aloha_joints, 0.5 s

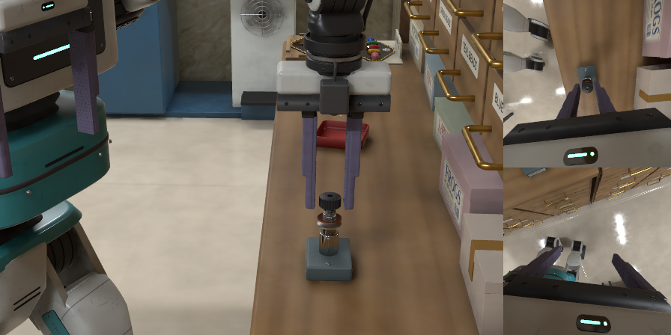R joints -15 137 46 121 -40 84 -126, 309 -208 1063, 0 0 -100, 0 -100 0, 128. L joints 118 -1 -123 57 132 -81 162, 547 16 957, 0 0 -100, 89 45 0, 35. Torso joints 288. Camera 923 -833 1400, -45 80 -40, 87 49 -1
[2.060, -0.018, -2.154, 0.988, 2.311, -1.419, 2.830, 0.27, -0.254, 2.383, 0.811, 2.114, -0.699, 1.471, -2.197, 1.00, 0.288]

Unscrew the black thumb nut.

[2.007, 0.015, -2.031, 0.993, 2.180, -1.468, 1.954, 0.27, -0.254, 2.383, 0.811, 2.114, -0.699, 1.471, -2.197, 1.00, 0.288]
